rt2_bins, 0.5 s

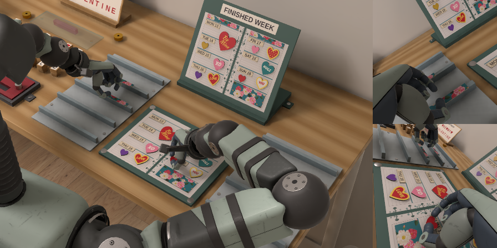R 437 -95 15, -20 32 -93, 85 53 0, 7, tips 15 24 91, 16 50 92, 6 37 57, -8 35 51. L 554 142 28, -5 -37 -93, -99 13 0, 7, tips 15 -25 90, 15 -54 92, 5 -36 62, -8 -34 55. Base. Camera -338 -545 1011, 63 34 -70, 47 -88 0

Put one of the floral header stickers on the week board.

0 129 128 119 128 128 122 245 128 128 128 128 128 128 128 128 128 128 128 128 128 128 117 128 128 128 233 128 128 128 128 128 128 128 128 128 128 128 128 128 128 128
